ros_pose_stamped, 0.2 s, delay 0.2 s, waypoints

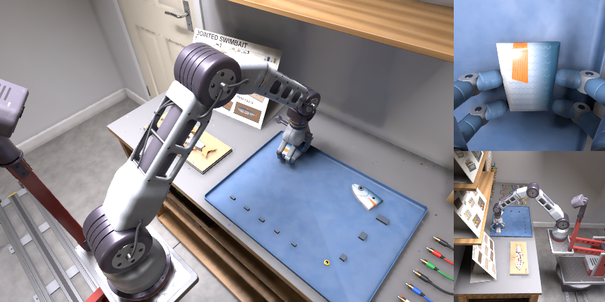R 924 -65 5, 0 5 -100, 100 0 0, 51, tips 18 -33 133, 18 34 133, -18 33 132, -18 -33 132. Base. Camera 290 -466 806, 44 54 -72, 70 -71 -9
pose: {position: {x: 0.9239, y: -0.0652, z: 0.0052}, orientation: {x: -0.706, y: -0.708, z: -0.016, w: 0.019}}
gripper: {position: 0.0510}
thumb: {thumb_x: 0.0183, thumb_y: -0.0333, thumb_z: 0.1326}
index: {index_x: 0.0184, index_y: 0.0337, index_z: 0.1327}
middle: {middle_x: -0.0184, middle_y: 0.0330, middle_z: 0.1322}
ring: {ring_x: -0.0184, ring_y: -0.0329, ring_z: 0.1323}
base: {forward: 0.0000, left: 0.0000, turn_left: 0.000}

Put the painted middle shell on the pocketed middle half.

pose: {position: {x: 0.9238, y: -0.0651, z: 0.0048}, orientation: {x: -0.709, y: -0.705, z: -0.016, w: 0.019}}
gripper: {position: 0.0490}
thumb: {thumb_x: 0.0183, thumb_y: -0.0321, thumb_z: 0.1329}
index: {index_x: 0.0184, index_y: 0.0309, index_z: 0.1324}
middle: {middle_x: -0.0184, middle_y: 0.0269, middle_z: 0.1300}
ring: {ring_x: -0.0184, ring_y: -0.0279, ring_z: 0.1303}
base: {forward: 0.0000, left: 0.0004, turn_left: 0.000}
